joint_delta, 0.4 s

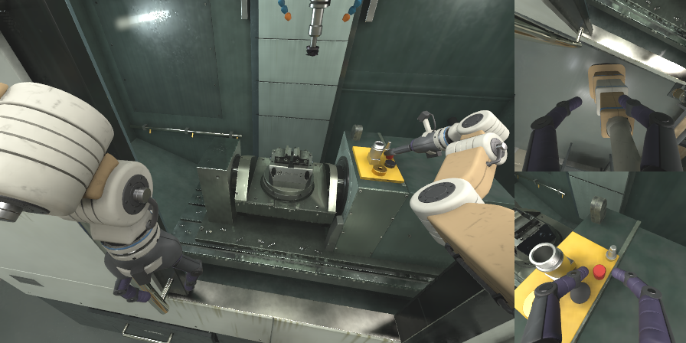R joints 57 21 60 57 -14 -84 38, 565 -614 1204, 70 6 -71, 9 -100 -1, 35, tips 0 -26 146, 0 25 147. L joints 124 4 -111 117 -58 22 -67, 293 80 1232, 0 0 -100, 0 -100 0, 55, tips 0 36 146, 0 -36 146. Torso joints 748. Base. Head -15 40. Camera 98 -25 1627, 74 -20 -64, -26 -97 0

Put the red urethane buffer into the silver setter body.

R498503497477503524498501t500500500 L500500500500500500500501t500500500i500500500 B500500500
